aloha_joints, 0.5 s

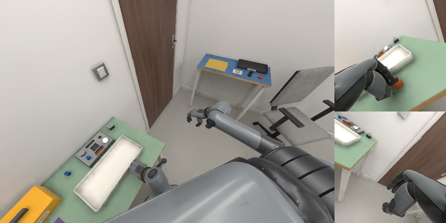R joints -22 56 -6 125 48 -48 -1, 432 -333 133, 0 -1 -100, 90 44 0, 37, tips 17 20 123, 26 74 125, 6 74 125, -13 40 66. L joints -19 9 -59 96 -59 -87 104, 324 67 30, 15 13 -98, -73 -66 -20, 11, tips 16 -33 123, 25 -60 125, 6 -61 124, -13 -41 61. Torso joints 770. Base. Camera 121 -28 739, 59 -23 -78, -36 -93 0
[-0.334, 0.163, -1.023, 1.675, -1.023, -1.519, 1.809, 0.11, 0.016, -0.033, 0.123, 0.025, -0.060, 0.125, 0.006, -0.061, 0.124, -0.013, -0.041, 0.061, -0.392, 0.986, -0.112, 2.175, 0.841, -0.836, -0.018, 0.39, 0.017, 0.020, 0.123, 0.026, 0.074, 0.125, 0.006, 0.074, 0.125, -0.013, 0.040, 0.066, 0.770, 0.000, 0.000, 0.000]

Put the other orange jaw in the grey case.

[-0.280, 0.240, -0.928, 1.880, -0.912, -1.560, 1.628, 0.00, 0.019, -0.052, 0.117, 0.024, -0.050, 0.122, 0.006, -0.054, 0.121, -0.013, -0.042, 0.058, -0.390, 0.986, -0.113, 2.174, 0.841, -0.836, -0.017, 0.39, 0.017, 0.020, 0.123, 0.026, 0.074, 0.125, 0.006, 0.074, 0.124, -0.013, 0.040, 0.066, 0.770, 0.000, 0.000, 0.000]
